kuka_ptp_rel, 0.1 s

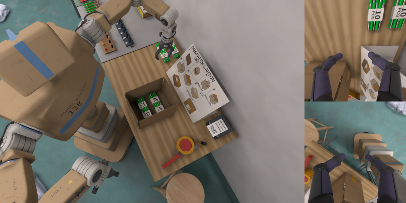R joints 121 36 -118 124 -69 20 -5, 308 -252 238, -9 0 -100, -100 0 9, 49, tips 0 -33 146, 0 32 147. L joints 115 72 -130 91 -70 14 -27, 337 507 159, 2 -13 -99, 71 70 -8, 63, tips 0 40 146, 0 -40 146. Torso joints 534. Base. Camera 473 -176 1133, -9 34 -94, 93 35 4

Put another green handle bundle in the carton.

R: GRIP(48.7)
L: PTP_REL {A1 -4.76, A2 0.90, A3 2.89, A4 -5.49, A5 0.44, A6 -0.02, A7 -5.88}
L: GRIP(64.0)
